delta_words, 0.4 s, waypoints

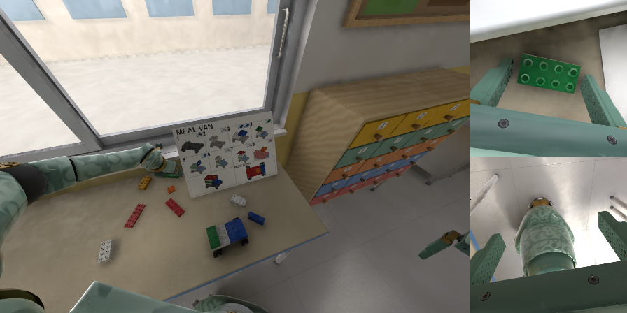R 474 414 40, -4 99 -15, 47 -12 -88, 110. L -304 596 464, 4 94 34, 100 -1 -10, 80. Base. Camera 615, 0 72 70, 100 0 0

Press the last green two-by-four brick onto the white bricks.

R right 0 L left 1 down 1 tipaway 0 close 25 B500500500
